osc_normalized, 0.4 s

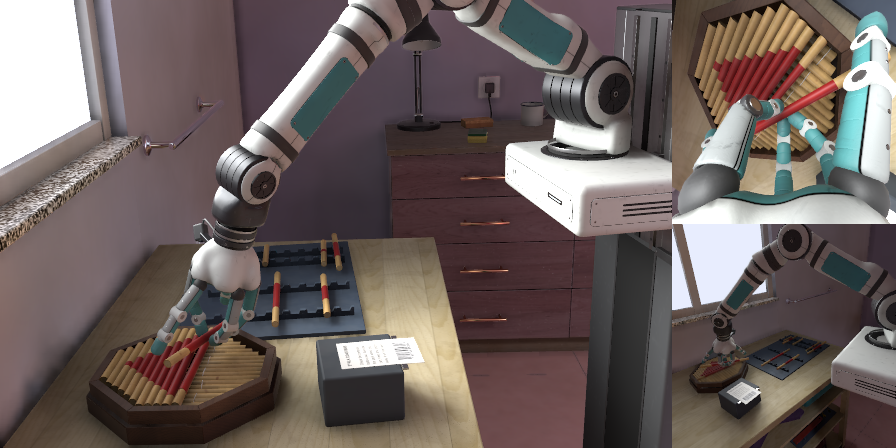R 714 185 87, 29 -8 -95, -84 46 -29, 11, tips 0 -13 147, 101 -33 139, 8 11 146, -8 11 146, -96 -31 142. Base. Camera 649 1249 588, -11 -94 -31, -99 13 -4

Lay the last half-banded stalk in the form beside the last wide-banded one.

[0.058, 0.114, -0.124, -0.168, -0.079, 0.445, 1.00, 0.000, 0.000, 0.000, 0.000, 0.000, 0.000, 0.000, 0.000, 0.000, 0.000, 0.000, 0.000, 0.000, 0.000, 0.000, 0.000, 0.000, 0.000]
